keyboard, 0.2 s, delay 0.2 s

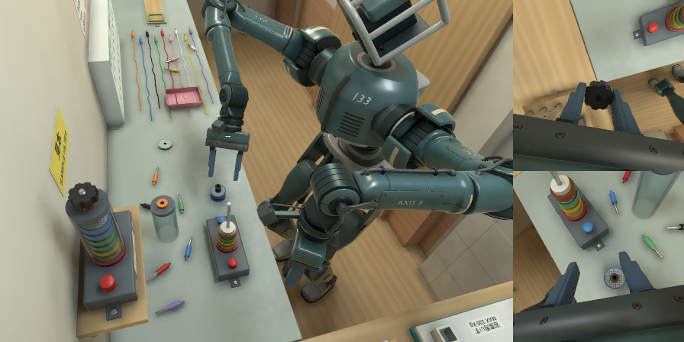R -24 732 636, -8 80 -60, -99 0 13, 57. L 121 599 297, -14 98 -14, 27 17 95, 35. Base. Camera 856, 7 74 66, 100 -9 0

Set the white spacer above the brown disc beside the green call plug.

R> d3 r18 s39 q7 x3 L> x35
